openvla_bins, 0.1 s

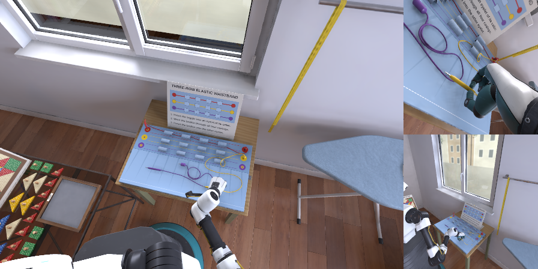R 81 283 1091, 23 51 83, 21 -86 46, 0, tips 18 36 106, 19 55 108, 7 45 63, -10 43 56, -22 42 51. Base. Camera 1118, -1 -48 -88

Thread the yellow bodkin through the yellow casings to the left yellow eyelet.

128 128 128 128 128 128 0 128 128 128 128 128 128 128 128 128 128 128 128 128 128 128 128 128 128
